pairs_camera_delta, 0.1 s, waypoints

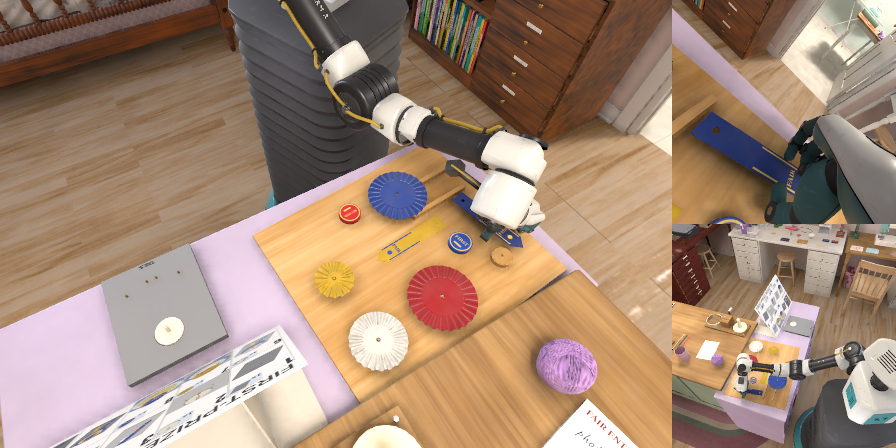R 320 10 797, 2 55 83, 78 -53 33, 16, tips 17 25 107, 18 67 108, 6 44 67, -10 40 60, -21 40 54. Base. Camera 693, -2 -55 -84

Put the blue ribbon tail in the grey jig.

position x=+0 y=-10 z=-15 rotation rx=+0.6 ry=-0.5 rz=-0.3 grip=-15 thumb thumb_x=+0 thumb_y=+9 thumb_z=-4 index index_x=+1 index_y=-10 index_z=-5 middle middle_x=+0 middle_y=+0 middle_z=-2 ring ring_x=+0 ring_y=+1 ring_z=-2 little little_x=+0 little_y=+1 little_z=-1 | base forward=+1 left=+0 turn_left=+0.1
